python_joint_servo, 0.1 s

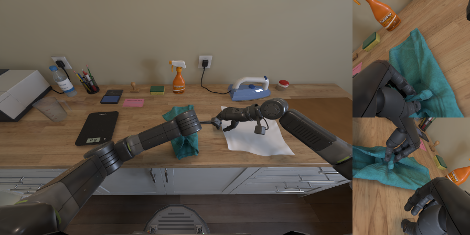R joints 40 59 -44 106 88 -56 -30, 448 -217 988, 7 12 -99, 50 86 14, 14, tips 15 32 124, 21 61 126, 4 62 126, -13 62 122, -28 64 109. L joints 49 6 -66 100 13 -102 72, 445 -47 960, 0 0 -100, -100 -8 0, 1, tips 14 -35 125, 17 -51 126, 5 -50 126, -12 -47 122, -28 -49 109. Torso joints 389. Base. Head 0 48. Camera 71 -3 1480, 67 0 -74, 0 -100 0
right.servo_j([0.700, 1.027, -0.771, 1.842, 1.541, -0.973, -0.523])
right.gripper.move(0.014)
right.move_thumb(0.015, 0.032, 0.124)
right.move_index(0.021, 0.061, 0.126)
right.move_middle(0.004, 0.062, 0.126)
right.move_ring(-0.013, 0.062, 0.122)
right.move_little(-0.028, 0.064, 0.109)
left.servo_j([0.855, 0.103, -1.156, 1.748, 0.219, -1.781, 1.251])
left.gripper.move(0.001)
left.move_thumb(0.014, -0.035, 0.125)
left.move_index(0.017, -0.051, 0.126)
left.move_middle(0.005, -0.050, 0.126)
left.move_ring(-0.012, -0.047, 0.122)
left.move_little(-0.028, -0.049, 0.109)
torso.move(0.389)
base.move(0.000, 0.000, 0.000)
head.move(-0.001, 0.836)

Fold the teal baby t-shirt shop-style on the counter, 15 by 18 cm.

right.move_middle(0.004, 0.061, 0.126)
left.servo_j([0.853, 0.122, -1.141, 1.773, 0.231, -1.779, 1.244])
left.gripper.move(0.000)
left.move_thumb(0.017, -0.059, 0.115)
left.move_index(0.019, -0.036, 0.120)
left.move_middle(0.005, -0.043, 0.122)
head.move(-0.004, 0.834)
